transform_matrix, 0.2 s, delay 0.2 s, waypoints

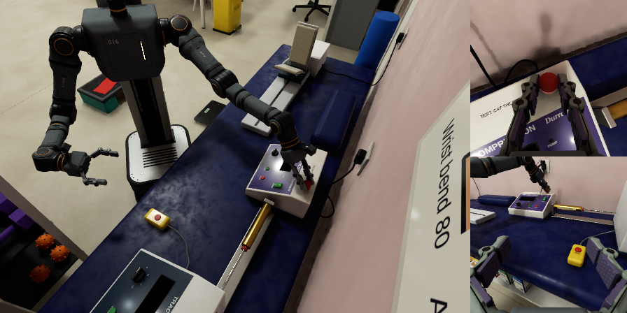R 544 -115 803, 34 94 -7, 94 -34 -5, 106. L 760 526 784, 62 28 -73, 41 -91 0, 27. Camera 1199 115 1561, -61 20 -77, 27 96 3
right matrix: 0.073 0.938 0.338 0.544 0.049 -0.342 0.938 -0.115 0.996 -0.052 -0.071 0.803; gripper: 0.106
left matrix: 0.670 0.411 0.619 0.760 0.302 -0.912 0.278 0.526 0.678 0.000 -0.735 0.784; gripper: 0.027

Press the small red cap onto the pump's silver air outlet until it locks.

right matrix: 0.072 0.938 0.338 0.545 0.049 -0.342 0.938 -0.115 0.996 -0.051 -0.071 0.802
left matrix: 0.676 0.411 0.612 0.760 0.306 -0.912 0.274 0.526 0.670 0.002 -0.742 0.772; gripper: 0.000
